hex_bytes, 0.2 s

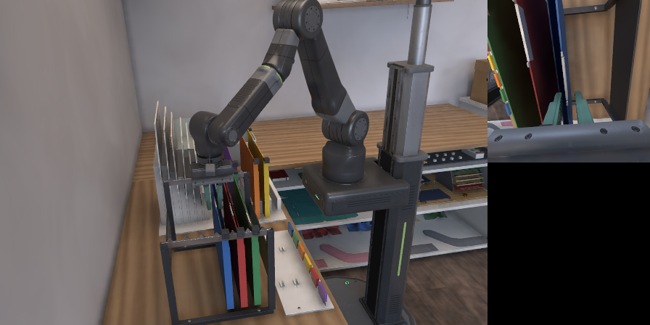R -106 536 962, 0 100 0, -99 0 -17, 20. Base. Camera 766, -2 40 92, 100 5 0

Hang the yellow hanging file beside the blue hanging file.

8057FE737800800800D27800800800
